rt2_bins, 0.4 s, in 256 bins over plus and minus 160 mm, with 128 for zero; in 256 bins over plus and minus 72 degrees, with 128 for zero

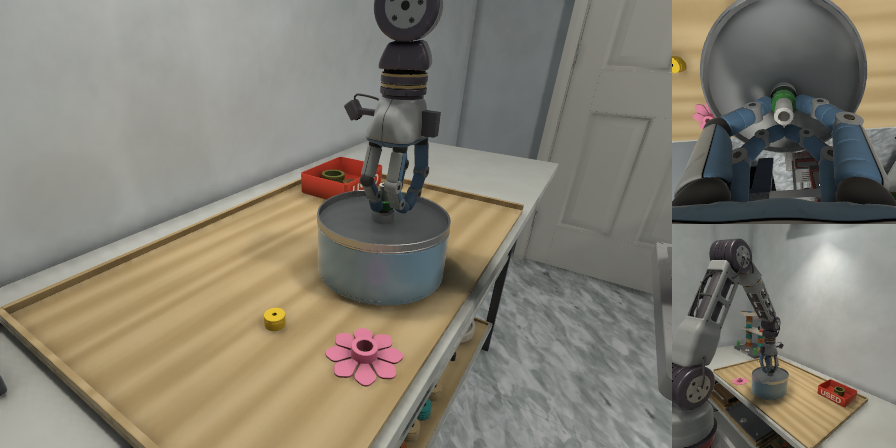R 742 141 134, 0 0 -100, -6 -100 0, 21, tips 18 -19 146, 18 19 146, -18 6 142, -18 -6 142. Base. Camera 509 640 362, 50 -75 -44, -83 -56 1

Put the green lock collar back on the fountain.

0 132 136 128 128 128 57 242 129 125 128 127 132 130 128 128 128 128 128 128 128 128 128
